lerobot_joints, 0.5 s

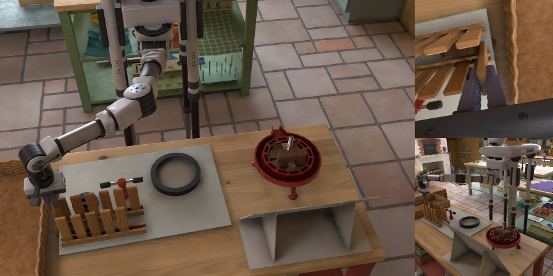R joints 6 102 98 58 77 90 -68, 780 -379 188, 0 1 -100, 7 -100 -1, 9. Torso joints 677. Base. Camera 1698 -50 1439, -66 11 -74, 16 99 0
{"j1.pos": 6.2, "j2.pos": 101.5, "j3.pos": 97.5, "j4.pos": 58.1, "j5.pos": 76.6, "j6.pos": 90.0, "j7.pos": -67.7, "grip.pos": 8, "t1.pos": 676.5, "forward.pos": 0.0, "left.pos": 0.0, "turn_left.pos": 0.0}

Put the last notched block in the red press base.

{"j1.pos": 7.8, "j2.pos": 98.5, "j3.pos": 99.1, "j4.pos": 56.7, "j5.pos": 78.3, "j6.pos": 87.4, "j7.pos": -66.3, "grip.pos": 0, "t1.pos": 676.5, "forward.pos": -0.1, "left.pos": 0.0, "turn_left.pos": 0.0}
